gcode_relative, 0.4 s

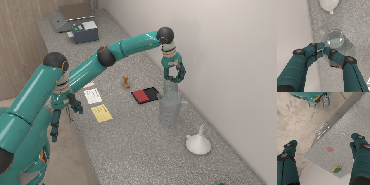R 299 56 1236, 0 0 -100, 0 100 0, 126, tips 0 -75 146, 12 74 147, -12 74 147. L 560 538 1174, 24 17 -96, -76 -58 -29, 0, tips 0 8 144, 12 -5 145, -12 -5 146. Camera 779 -524 1914, -28 74 -61, 93 36 1

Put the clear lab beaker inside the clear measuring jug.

T2 G91 G1 X-7.8 Y21.4 Z-1.0 A-0.2 B0.0 C-0.1 S0.4
